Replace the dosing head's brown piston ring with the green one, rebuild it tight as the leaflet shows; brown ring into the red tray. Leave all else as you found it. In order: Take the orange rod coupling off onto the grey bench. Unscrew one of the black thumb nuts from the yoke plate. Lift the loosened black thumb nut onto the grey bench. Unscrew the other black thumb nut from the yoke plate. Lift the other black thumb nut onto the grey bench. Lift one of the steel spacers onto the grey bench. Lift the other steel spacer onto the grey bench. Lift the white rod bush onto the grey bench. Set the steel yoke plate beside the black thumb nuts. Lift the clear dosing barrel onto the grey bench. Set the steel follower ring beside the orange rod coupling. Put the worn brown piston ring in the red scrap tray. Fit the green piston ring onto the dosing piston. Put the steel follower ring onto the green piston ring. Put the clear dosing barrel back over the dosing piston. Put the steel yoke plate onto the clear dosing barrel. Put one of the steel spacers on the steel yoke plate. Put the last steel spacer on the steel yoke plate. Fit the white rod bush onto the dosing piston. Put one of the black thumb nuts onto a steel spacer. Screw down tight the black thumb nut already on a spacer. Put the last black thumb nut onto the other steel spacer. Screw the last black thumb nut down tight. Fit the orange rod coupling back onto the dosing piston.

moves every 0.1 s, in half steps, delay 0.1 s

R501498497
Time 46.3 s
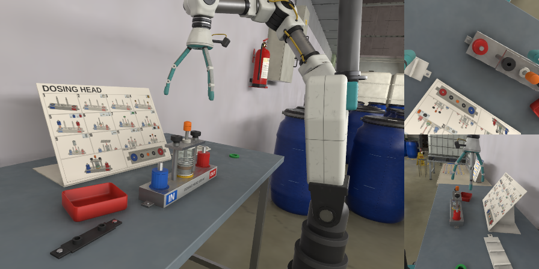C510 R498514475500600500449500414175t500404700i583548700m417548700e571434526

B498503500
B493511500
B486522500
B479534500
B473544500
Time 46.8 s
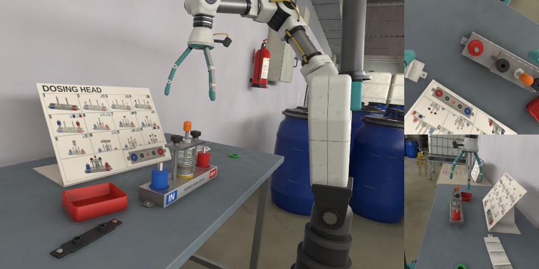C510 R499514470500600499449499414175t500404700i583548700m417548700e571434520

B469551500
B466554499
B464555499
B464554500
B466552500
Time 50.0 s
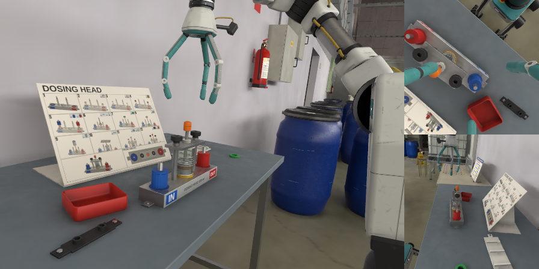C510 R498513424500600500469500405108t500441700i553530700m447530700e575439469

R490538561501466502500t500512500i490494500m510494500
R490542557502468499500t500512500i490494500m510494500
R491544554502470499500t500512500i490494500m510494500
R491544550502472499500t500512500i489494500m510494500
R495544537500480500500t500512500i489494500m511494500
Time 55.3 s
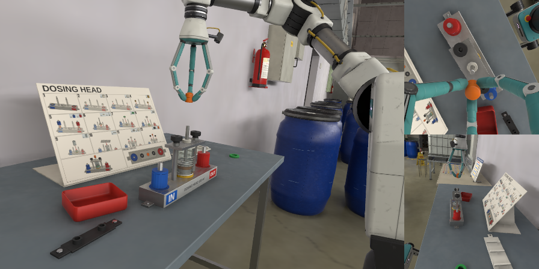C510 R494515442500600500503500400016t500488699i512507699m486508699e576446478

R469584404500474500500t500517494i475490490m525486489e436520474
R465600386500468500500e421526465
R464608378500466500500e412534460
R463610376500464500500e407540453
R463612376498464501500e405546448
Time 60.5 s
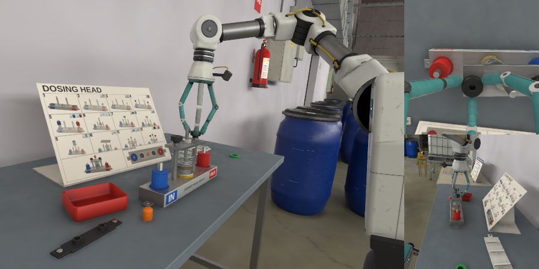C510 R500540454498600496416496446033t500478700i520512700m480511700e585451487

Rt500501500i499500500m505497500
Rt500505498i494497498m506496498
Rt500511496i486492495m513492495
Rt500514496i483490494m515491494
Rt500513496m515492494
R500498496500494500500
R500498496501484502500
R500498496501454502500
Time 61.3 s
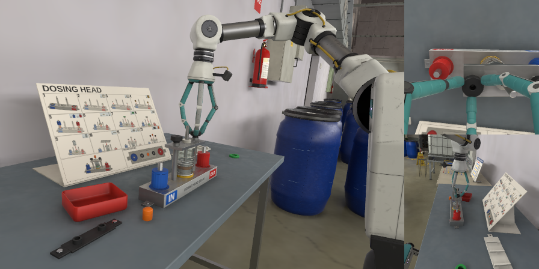C510 R500540454498600496417496445027t500481699i519511700m484509700e585452487

R500498496502414504500
R500498496502380505500i485490494m516494494
R501498497503360507500t500514496i484488494m519493493e498538525
R501498497503354507500t500513496i485489494m518494494
R500498496503350507500t500513496i484488494m520493493
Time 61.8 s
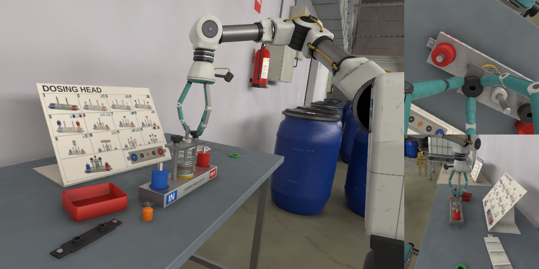C510 R500540454498600495468495405026t500482699i518511699m483509700e584457491

R501498497505350507500
R501498497505350507500
R503498497505350507500t500515495i482487493m522492492e495536518
R503498497503350507500i481486492m523491491
R504498498503350507500t500516495i480485492m524491491
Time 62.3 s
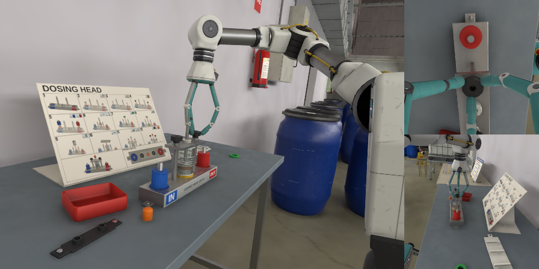C510 R500540454498600496565498424026t500482699i518511699m483509700e582465495

R502498499503350507500e498530514
R502498499505350507500
R502498499505350507500
R502498499503350507500
R502498499503350507500e497532512
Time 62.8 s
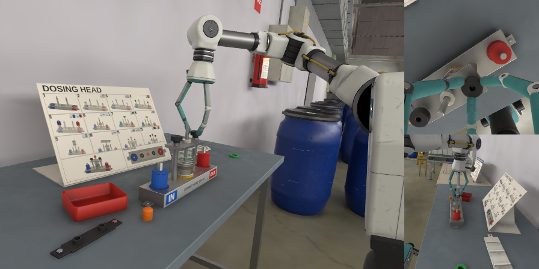C510 R500540453498600496598503517026t500482699i517511699m483510700e581471497

R501498502503350507500
R500498500503350507500e500522509
R500498500503350507500t500517494i482486493
R500498500503352507500
R500498500503352507500
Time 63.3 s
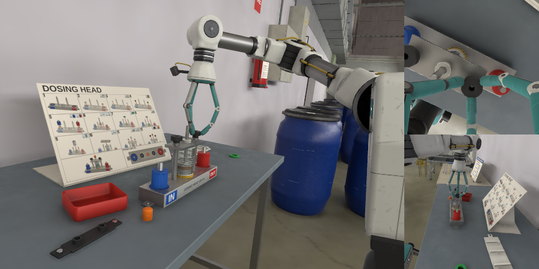C510 R501540454498600496535505593026t500481699i517510699m484509699e580475499

R498498501503350507500e498528510
R497498499503350507500
R499498498503350507500e498518505
R499498498503350507500
R498498496503350507500
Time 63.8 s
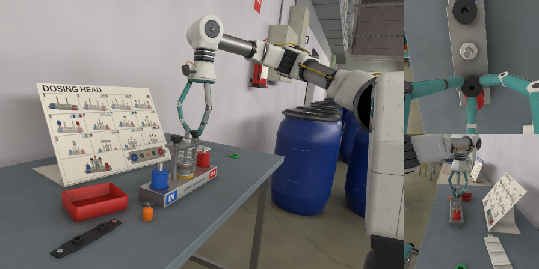C510 R501540454498600496447503584026t500481699i518509699m484509699e579479500

R498498496502374505500i479488492m521490492
R498498496502418504500
hold
hold
hold
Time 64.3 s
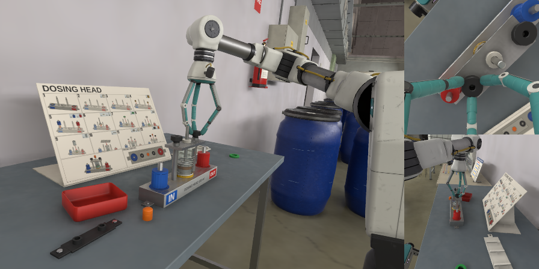C510 R501540454498600496403499525026t500481699i518510699m484509699e578482500

hold
R498498496500502500500t500513496i485490494m516492494
R498496496500512500500t500504499i495497499m506497499
R498492496499554498500t500499500i501500500m500501500
R498488496498600496500t500499500i501501500m499501500e510480498
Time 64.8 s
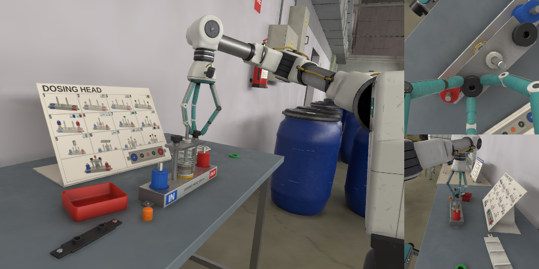C510 R501540454498600496404499526028t500480699i519510700m483509699e578482500

R500490496498638495500t500499500i501501500m499501500e509476496
R500492496497654493500t500499500i502502500m498501500e512474497
R501494497495660493500t500497500i503502500m497502500e512478497
R501496497495660493500m497502500
R501498497497662493500m497501500
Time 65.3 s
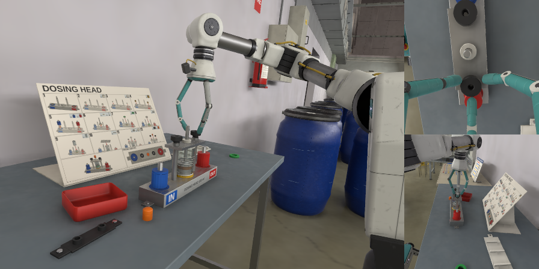C510 R500539454498600495464503593035t500476700i522512700m480512700e579478499

R501498497497662493500t500499500e509480496
R501498497497662493500
R501496497498662495500e512470493
R503498497497662493500
R501498497497662493500
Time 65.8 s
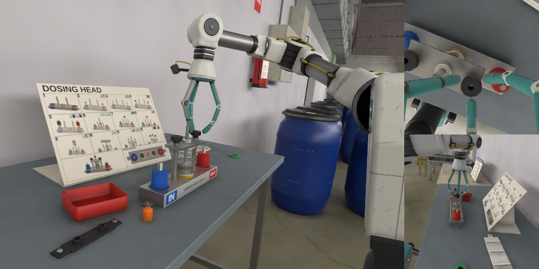C510 R500539454498600496576505565038t500475700i523513700m478513700e581472497

R500498496497660493500e508476492
R501498497497660493500
R501498497497662493500e509472490
R501498497497662493500
R501498497497662493500e510468487
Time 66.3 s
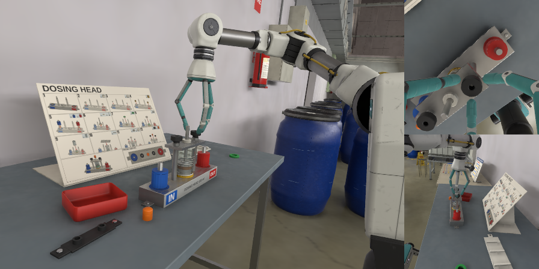C510 R500539454498600495592500461038t500475700i523513700m478513700e582466495

R501498497497662493500
R501496497497662493500
R501496497497662493500e508466483
R501498497497662493500
R500498496497662493500
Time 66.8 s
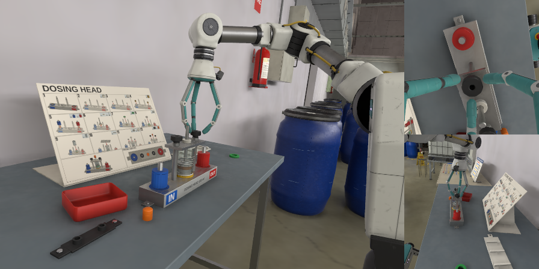C510 R500539454498600495516496401038t500475700i523513700m478513700e584461493

R501504497497662493500e508464479
R501508497498652495500
R501508497498612496500
R501502497499564498500
hold
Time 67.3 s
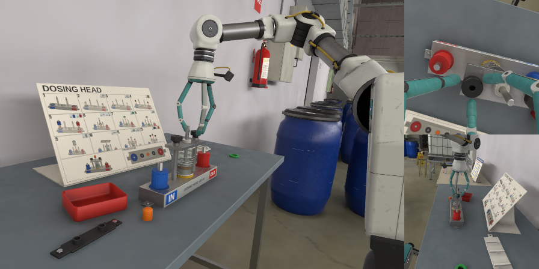C510 R500540454498600496426495433038t500475700i523513700m478513700e585453488

hold
hold
hold
R501498497500498500500t500506500i495498500m505497500
hold
R501498497500496500500t500506500
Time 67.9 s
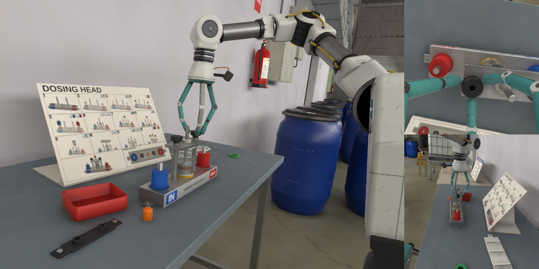C510 R500540454498600496422495437031t500479700i520511700m482510700e585452488

R501498497500496500500t500501500i500499500m505497500
R500498496500494500500t500504498i495497498m505497498
R500498496500488500500t500509497i488493496m511494496
R500498496501450502500t500511496i486492495m513493495
R501498497502408505500t500510497i488492496m513494496
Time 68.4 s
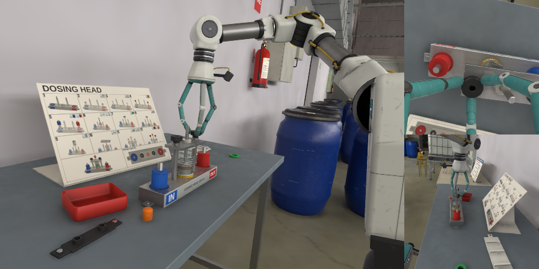C510 R500540454498600495426495433027t500480699i518511699m483509699e585453488

R501498497503372507500e497536523
R501498497503356507500m514496496
R501496497505352507500i489491496
R500498496505350507500
R501498497505350507500e494538520
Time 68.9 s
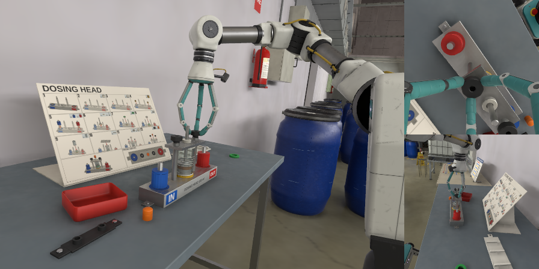C510 R500540454498600495503495400027t500481699i518511699m482509700e584459492

R501498497505348507500
R501498497505348507500e496530515
R503498497503348507500i488491496m516495495
R501498497503350507500t500510497m517495494
R502498499503350507500t500511497i486489495m519494493
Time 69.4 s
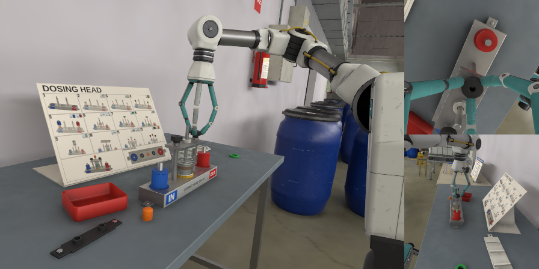C510 R500540454498600495592500462027t500481699i518511699m482509700e582467496

R502498499503350507500t500512497i485489495m520494493e494530511
R502498499505350507500t500513497i484489495m521493493
R502498499503350507500t500513496m521494493
R502498499503348507500e499528512
R500498500503348507500
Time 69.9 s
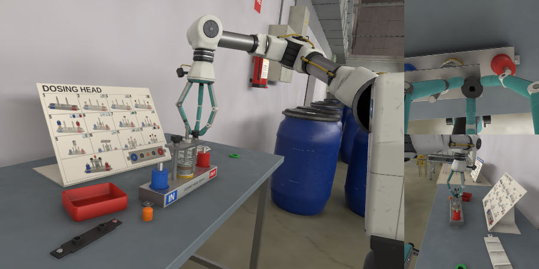C510 R500540453498600495580504560026t500481699i518510699m483509699e581472498

R500498500503348507500
R500498500503350507500e497524508
R500498500503350507500
R500498500503350507500
R498498501503350507500
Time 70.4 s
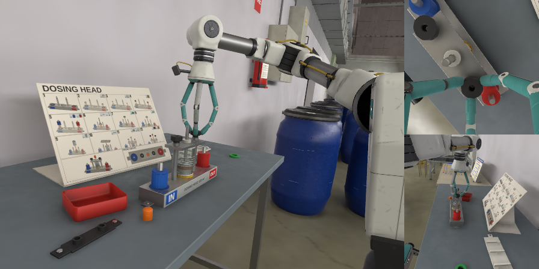C510 R501540454498600496499504600026t500481699i518510699m483508699e580476499

R497498499503350507500e498528510
R497498499503350507500
R497498499503348507500e496520506
R498498496503356507500m519495494
R498498496502394505500
